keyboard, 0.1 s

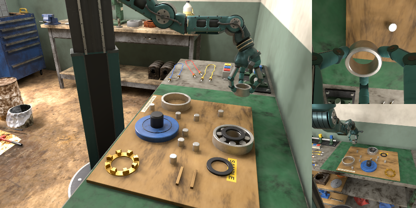R 343 374 872, 0 100 0, -76 0 65, 58, tips 0 -37 152, 31 18 152, -33 19 152. Base. Camera 502, 0 46 89, 100 1 0

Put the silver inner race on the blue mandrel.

> a4 s2 e1 x15
